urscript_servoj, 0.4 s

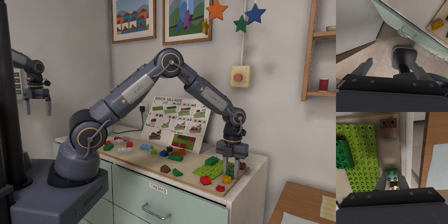R joints 51 34 -20 75 3 54 -42, 277 -670 29, -1 0 -100, -43 -91 0, 30. L joints -18 2 -15 111 -21 69 11, 358 259 213, 0 0 -100, 0 -100 0, 110. Torso joints 537. Base. Camera -544 -595 400, 96 21 -17, 21 -98 0
servoj([0.8913, 0.6013, -0.3422, 1.3109, 0.0556, 0.9347, -0.7316]) # right
rq_move(184) # right
servoj([-0.3071, 0.0321, -0.2568, 1.9416, -0.3664, 1.2115, 0.1879]) # left
rq_move(0) # left
set_torso([0.537])
set_base([0.000, 0.000, 0.0000])

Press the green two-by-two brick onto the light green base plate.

servoj([0.7578, 0.5911, -0.3629, 1.2506, 0.0217, 1.0263, -0.5692]) # right
rq_move(254) # right
